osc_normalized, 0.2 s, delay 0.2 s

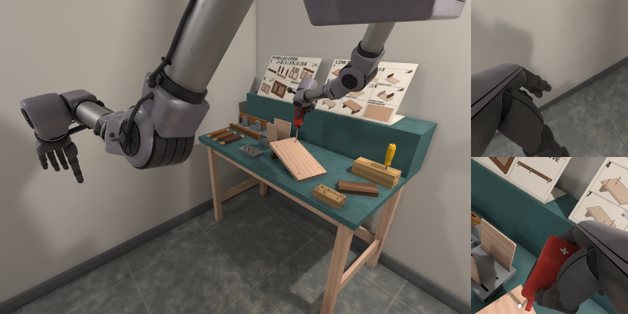R 504 -613 249, 28 -2 -96, 16 -99 6, 36, tips 13 20 124, 23 71 125, 5 72 125, -12 43 56, -28 40 51. L 592 424 335, 0 0 -100, -100 0 0, 96, tips 15 12 123, 26 -105 124, 5 -106 125, -16 -106 122, -40 -102 103. Base. Camera -154 489 669, 65 -60 -47, -70 -72 -4

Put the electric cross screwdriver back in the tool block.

[0.000, 0.000, 0.000, 0.000, 0.000, 0.000, 0.57, 0.000, 0.000, 0.000, 0.000, 0.000, 0.000, 0.000, 0.000, 0.000, 0.000, 0.000, 0.000, 0.000, 0.000, 0.000, 0.000, 0.000, 0.000, 0.000, 0.000, 0.000, -1.00, 0.000, 0.000, 0.000, 0.000, 0.000, 0.000, 0.000, 0.000, 0.000, 0.000, 0.000, 0.000, 0.000, 0.000, 0.000, 0.000, 0.000, 0.000]
